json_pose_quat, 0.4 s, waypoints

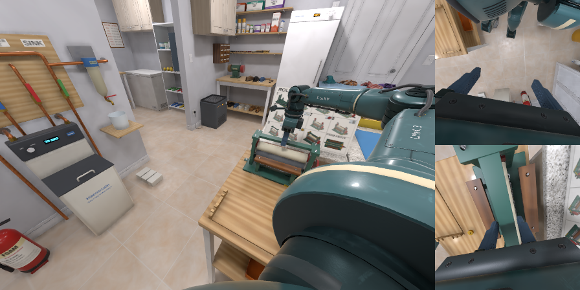R 342 -641 184, 0 0 -100, 37 -93 0, 40. L 260 124 447, 0 0 -100, 0 100 0, 110. Base. Head -39 34. Camera 98 -55 542, 64 -51 -57, -62 -78 0
{"right": {"position": [0.342, -0.641, 0.184], "rotation": [0.001, -0.982, -0.188, -0.001], "gripper": 0.040}, "left": {"position": [0.260, 0.124, 0.447], "rotation": [0.000, 0.000, 1.000, -0.001], "gripper": 0.110}, "base": [0.000, 0.000, 0.000], "head": [-0.674, 0.601]}

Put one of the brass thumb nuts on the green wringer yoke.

{"right": {"position": [0.311, -0.652, 0.225], "rotation": [0.001, -0.970, -0.242, -0.002], "gripper": 0.045}}
